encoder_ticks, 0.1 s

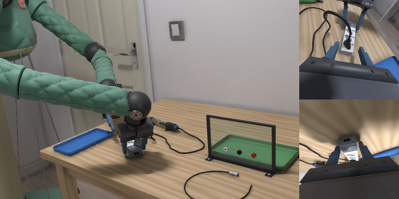R joints 1 65 -16 78 96 -81 68, 564 -703 26, -9 49 -87, -98 -18 0, 58. L joints 48 -11 -95 73 -149 27 21, 536 -566 61, 16 -82 -55, -98 -19 0, 61. Torso joints 856. Camera 502 -1774 494, 12 96 -27, 98 -15 -10
2058,2783,1871,2937,3136,1126,2821,58,2593,1922,967,2877,349,2350,2292,61,856

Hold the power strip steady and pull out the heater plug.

2052,2803,1879,2963,3148,1111,2824,58,2590,1916,964,2859,353,2339,2286,61,856
